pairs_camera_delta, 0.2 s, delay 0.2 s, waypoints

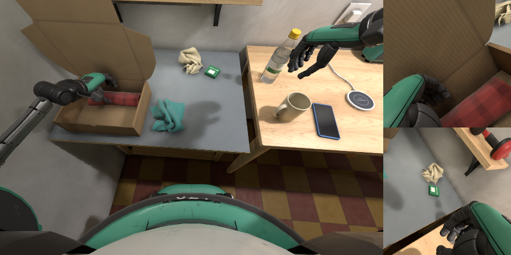R 293 -157 401, 0 46 89, -47 -79 41, 14, tips 15 32 124, 21 61 126, 4 61 126, -13 61 122, -27 64 110. L -339 -146 611, 3 23 97, -17 96 -22, 58, tips 15 -10 124, 21 -83 125, 4 -84 125, -12 -84 121, -28 -86 109. Base. Head 0 55. Camera 542, 0 -46 -89

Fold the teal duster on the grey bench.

R: position x=+0 y=+0 z=+0 rotation rx=+0.1 ry=+0.0 rz=-0.3 thumb thumb_x=+0 thumb_y=+0 thumb_z=-1 index index_x=+0 index_y=-1 index_z=+0 middle middle_x=+0 middle_y=+1 middle_z=+0 little little_x=+0 little_y=+0 little_z=+0 | L: position x=+3 y=-2 z=-18 rotation rx=+0.3 ry=+0.0 rz=-0.2 grip=+1 thumb thumb_x=+0 thumb_y=+0 thumb_z=+0 index index_x=+0 index_y=+0 index_z=+1 middle middle_x=+0 middle_y=-1 middle_z=+0 ring ring_x=+0 ring_y=+0 ring_z=+0 little little_x=+0 little_y=+0 little_z=+0 | head pan=+0.0 tilt=-0.3
